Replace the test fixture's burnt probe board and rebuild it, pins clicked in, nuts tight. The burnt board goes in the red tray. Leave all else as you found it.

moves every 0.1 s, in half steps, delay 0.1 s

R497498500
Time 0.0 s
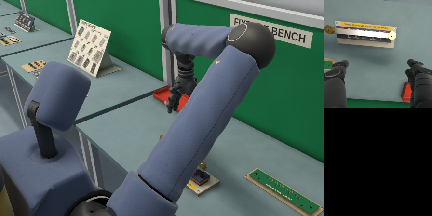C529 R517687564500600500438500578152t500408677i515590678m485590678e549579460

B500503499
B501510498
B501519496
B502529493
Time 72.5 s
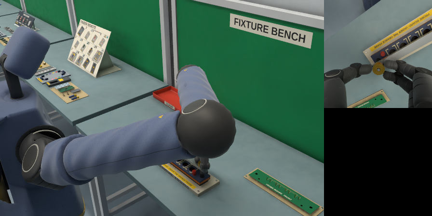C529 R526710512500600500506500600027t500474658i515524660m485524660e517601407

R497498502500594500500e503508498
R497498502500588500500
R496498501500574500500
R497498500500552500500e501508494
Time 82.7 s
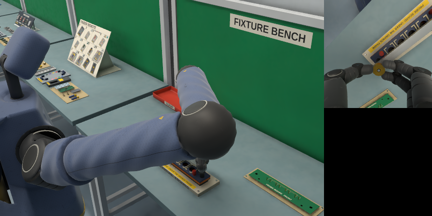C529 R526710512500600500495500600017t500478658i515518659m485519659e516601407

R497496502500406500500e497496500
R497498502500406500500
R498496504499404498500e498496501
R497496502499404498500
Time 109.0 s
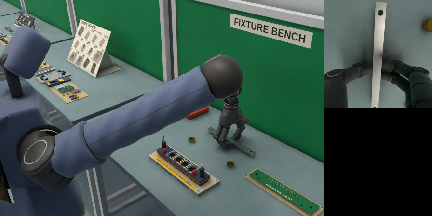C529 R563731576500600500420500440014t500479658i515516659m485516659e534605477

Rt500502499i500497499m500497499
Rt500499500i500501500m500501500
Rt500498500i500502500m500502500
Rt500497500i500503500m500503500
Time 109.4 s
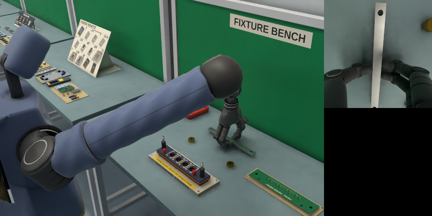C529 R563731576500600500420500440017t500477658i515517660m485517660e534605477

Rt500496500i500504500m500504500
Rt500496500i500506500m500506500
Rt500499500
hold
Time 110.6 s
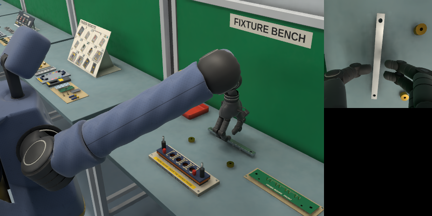C529 R563720575500600501422501438028t500474658i515525660m485525660e532600475

R490442487498482501500e481464492
R488446481497480500500
R482450476499480498500
R480456470500480500500
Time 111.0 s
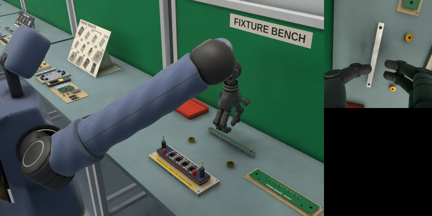C529 R561708572500600500431500428028t500474658i515525660m485525660e527592472

R479460466500480500500
R477464463498478501500
R472470456498476501500
R470474450498476501500
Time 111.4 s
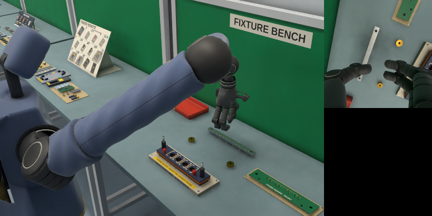C529 R556700563500600500445500416028t500474658i515525660m485525660e523585461

R463478435500478500500e482484436
R456478423500478500500
R450476410498476501500
R446476405498476501500
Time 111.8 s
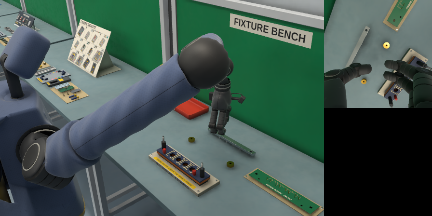C529 R547696547501600501461501408028t500474658i515525660m485525660e518582443

R445478404498478501500e469496403
R446478405498478501500e465498404
R449478413498476501500e468504411
R454482422498476501500e471508422
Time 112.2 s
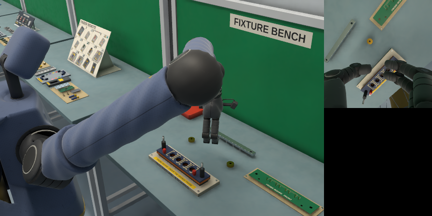C529 R536691526501600501477501403028t500474658i515525660m485525660e510582421

R463490438498478501500
R471498452497480502500
R479510466496480501500
R483522475497480500500
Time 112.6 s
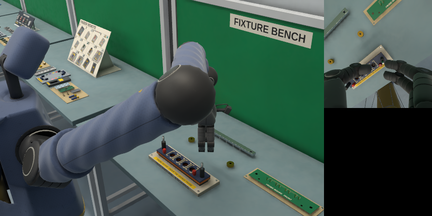C529 R530691516500600501491501400028t500474658i515525660m485525660e507583411

R488534481500480500500
R490540487500482500500
R494538495498484501500e513518498
R496530501498484501500e511512502
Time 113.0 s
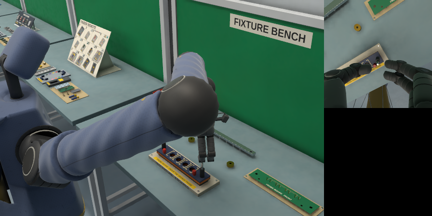C529 R528700512500600500507500400028t500474658i515525660m485525660e508588408

R497514502e506508498
hold
hold
hold
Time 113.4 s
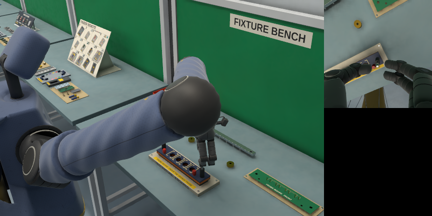C529 R528702512500600500511500401028t500474658i515525660m485525660e509588408

hold
R498510501
R500522500
R500536500
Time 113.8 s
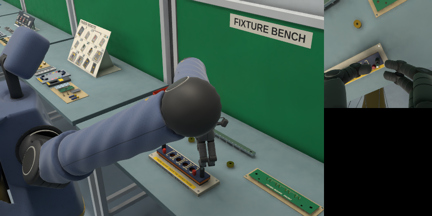C529 R528704512500600500511500401028t500474658i515525660m485525660e509589408

R497542500
R496546501
R497544502e525538496
R497536502e525544493
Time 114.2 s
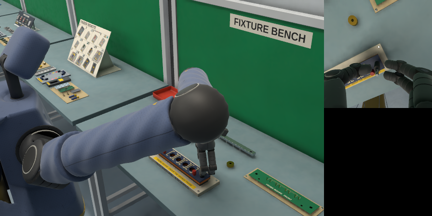C529 R528713512500600500511500401028t500474658i515525660m485525660e513593410

R497528500e520540490
R497514500
hold
hold
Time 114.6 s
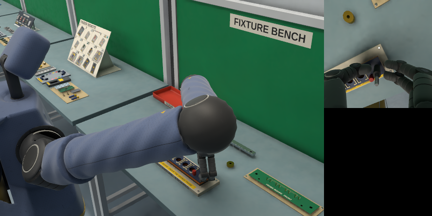C529 R528719512500600500511500401028t500474658i515525660m485525660e517600410

hold
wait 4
Rt500506500i500495500m500495500
hold
Ri500495500m500495500
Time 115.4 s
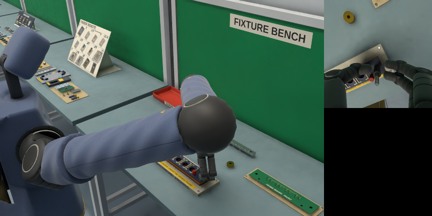C529 R528719512500600500511500401026t500475658i515524660m485524660e517600410

Rt500503500i500495500m500495500
Ri500495500m500495500
Rt500503500i500495500m500495500
Rt500503500i500495500m500495500
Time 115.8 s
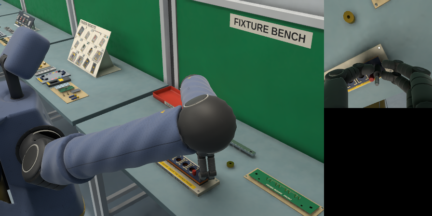C529 R528719512500600500511500401015t500480658i515517660m485517660e517600410

Rt500498500i500495500m500501500
R499498498i500495500m500501500
Ri500495500
Rt500501500i500498500
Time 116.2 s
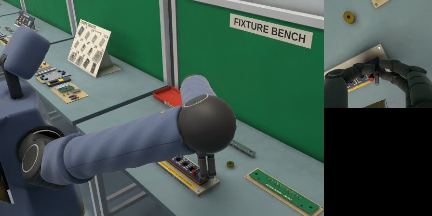C529 R528719512500600500511500401012t500479659i515511660m485516660e517600409

Rt500504499i500500499m500498499
Rt500505499i500499499m500496499
Ri500500499m500497499
R497490502t500502499
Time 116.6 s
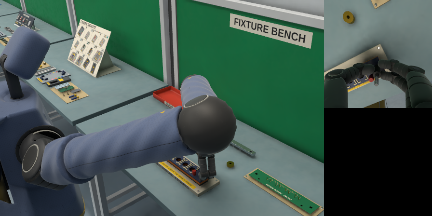C529 R528719512500600500511500401008t500481659i515509659m485515660e517600409

R497480500
R497464500
R497450500
R496442501
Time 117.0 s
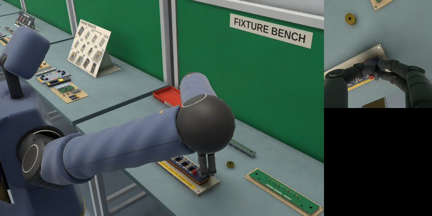C529 R528714512500600500511500401009t500481659i515509659m485515660e515597408

R496440501500498500500e482478489
R498440501500502500500e480478490
R500442500500510500500t500503499e483482490
R506454495500520500500e487492490
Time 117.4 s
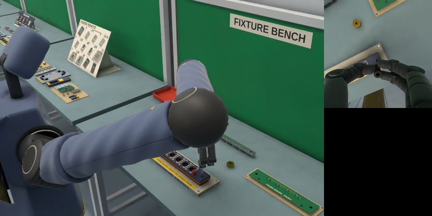C529 R528701512500600500510500401008t500481658i515509659m485515660e511592406

R513472488500528500500e492500486
R522496479500534500500
R531516471500536500500
R542536463498538501500
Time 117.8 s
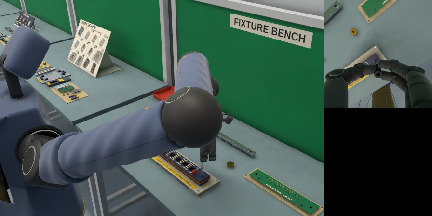C529 R532698508500600501488501401007t500482658i515509659m485515660e510595402

R553548455500540500500
R554552452499542498500e507548467
R545546456499542498500e504538472
R534542469499542498500i500499500m500497499e507534480
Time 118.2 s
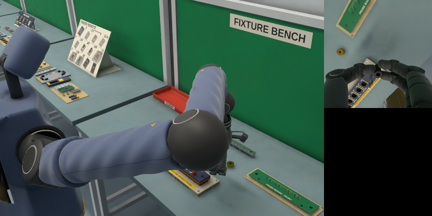C529 R544709498499600500459500409007t500482658i515509659m485515660e512604396

R524546479499540498500e511536484
R515554486499538498500m500496499e513536490
R505560494500538497500t500503499i500499500e515534496
R499554498500536497500
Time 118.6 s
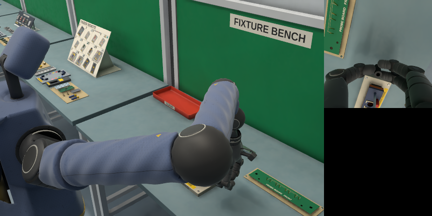C529 R549718494499600500437499423007t500482658i515508659m485515660e513609395

R498538501499532498500i500499500m500496498
R498520501500522500500
hold
R496498501502502499500t500502500i500500501
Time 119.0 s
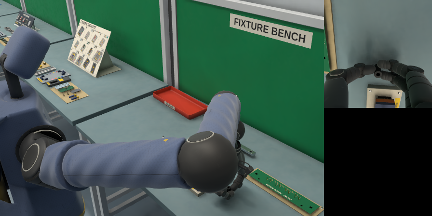C529 R549728494499600500420499440006t500482659i515507659m485515660e516613395

hold
Rt500502499
R498496501m500497499
hold
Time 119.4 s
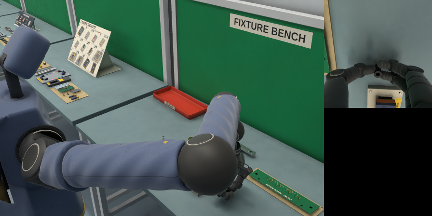C529 R549728494500600500420500440006t500482659i515507660m485515660e516614395

R498500501
R497502500
R497504500
R498504501
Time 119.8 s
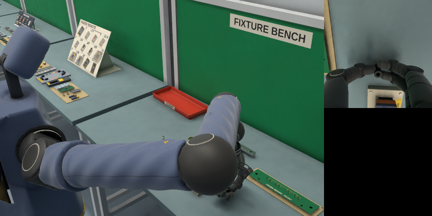C529 R549729494500600500420500440006t500482659i515507660m485515661e516614395

R498504501
R498504501
R497506500
R497496500
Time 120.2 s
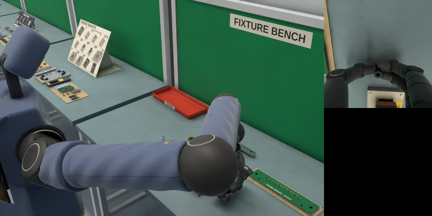C529 R549730494500600500420500440006t500483658i515507660m485515661e517614395

hold
hold
hold
hold
hold
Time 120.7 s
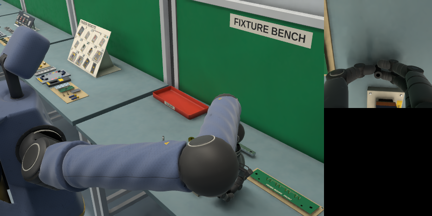C529 R549730494500600500420500440006t500483658i515507660m485515661e516615395

Rt500501500m500497499
Rt500501500m500499500
Rt500499500i500501500m500501500
Rt500497500i500503500m500503500
Rt500496500i500505500m500504500
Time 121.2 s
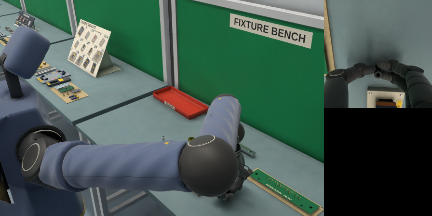C529 R549730494500600500420500440009t500481659i515508660m485517661e516615395

Rt500494499i500509500m500506499
Rt500493499i500514500m500507499
Rt500496500
hold
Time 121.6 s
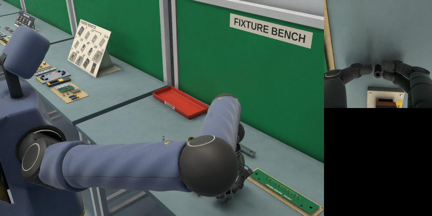C529 R549729494500600500420500440024t500475658i515519660m485523660e516615395

hold
Ri500502500
hold
R498492501
R498480501
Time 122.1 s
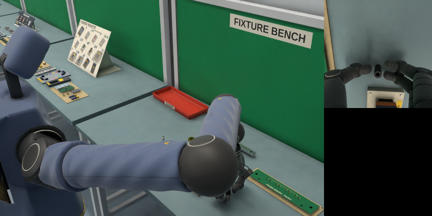C529 R549729494500600500420500440028t500474659i515525660m485525660e516615395

R496466501
R496452501500502500500
R497442502500504500500
R494438505500510500500e487476500
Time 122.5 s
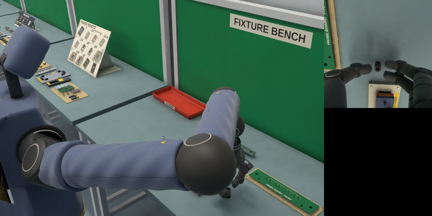C529 R549722494500600501419500441028t500474659i515525660m485525660e515613394

R490438510498514501500
R485442514497516500500
R483448518499518498500
R478454524500518500500
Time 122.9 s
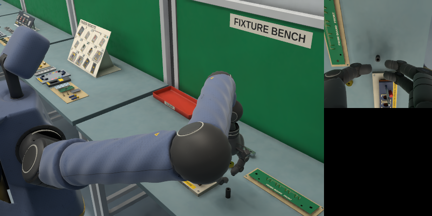C529 R546708497500600500413500451028t500474659i515525660m485525660e512606395

R473458528500518500500e497474520
R468464534500520500500
R463468541500522500500
R458476547500520503500
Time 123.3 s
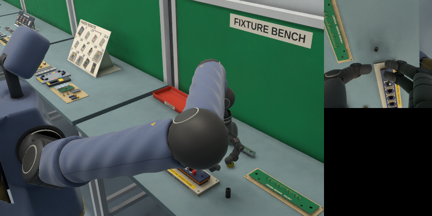C529 R540701504501600500406501465028t500474659i515525660m485525660e512599400

R451480555501520502500e508476537
R441482567501522502500e509470548
R429480579500522500500e512468559
R424478585500522500500e512468569
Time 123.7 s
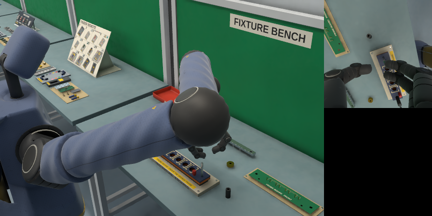C529 R528697518501600500402500481028t500474659i515525660m485525660e514592412

R422478589501522502500e510466573
R424478588501522502500e510468573
R422480586501522502500e508470577
R422480586501522502500e506472578
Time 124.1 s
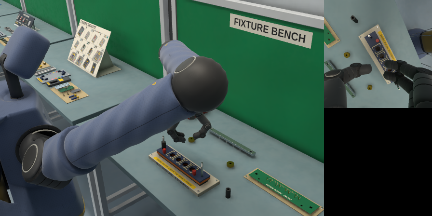C529 R514693534501600499400501495028t500474659i515525660m485525660e515585426

R427480583503522500500e505476576
R436482574503520500500e503480568
R444488562502520503500e502488559
R456496551502520503500
